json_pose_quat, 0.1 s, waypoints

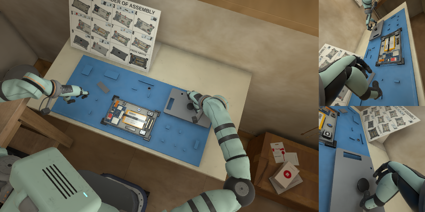R 615 -232 53, 0 0 -100, 69 72 0, 26, tips 13 13 91, 13 66 92, 5 36 62. L 427 201 130, 0 0 -100, -71 71 0, 14, tips 14 -21 90, 14 -58 92, 6 -36 62. Base. Camera 197 -206 996, 35 10 -93, 36 -93 3
{"right": {"position": [0.615, -0.232, 0.053], "rotation": [0.001, -0.373, -0.928, 0.001], "gripper": 0.026, "thumb": [0.013, 0.013, 0.091], "index": [0.013, 0.066, 0.092], "middle": [0.005, 0.036, 0.062]}, "left": {"position": [0.427, 0.201, 0.130], "rotation": [0.000, -0.382, 0.924, -0.002], "gripper": 0.014, "thumb": [0.014, -0.021, 0.090], "index": [0.014, -0.058, 0.092], "middle": [0.006, -0.036, 0.062]}, "base": [0.000, 0.000, 0.000]}

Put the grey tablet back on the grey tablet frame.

{"right": {"position": [0.614, -0.231, 0.050], "rotation": [-0.002, -0.374, -0.927, 0.001], "thumb": [0.013, 0.012, 0.092]}, "left": {"middle": [0.005, -0.036, 0.062]}, "base": [-0.001, 0.000, 0.000]}
